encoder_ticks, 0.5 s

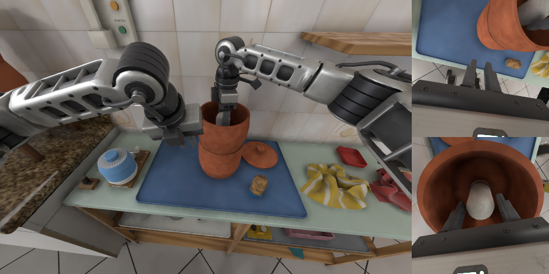R joints 92 18 -83 72 -91 98 141, 524 -79 1063, 0 0 -100, -100 -5 0, 62. L joints 86 29 -72 123 -104 95 90, 383 35 1089, 32 -18 -93, -5 -98 17, 17. Torso joints 467. Base. Camera 123 -3 1346, 74 -3 -67, -4 -100 0
3092,2256,1106,2866,1016,3161,3651,62,3022,2379,1226,3453,867,3133,3072,17,467,0,0,2048

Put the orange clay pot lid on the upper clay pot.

3159,2353,1139,3042,995,3166,3632,62,3022,2380,1225,3453,866,3132,3072,17,467,0,0,2048
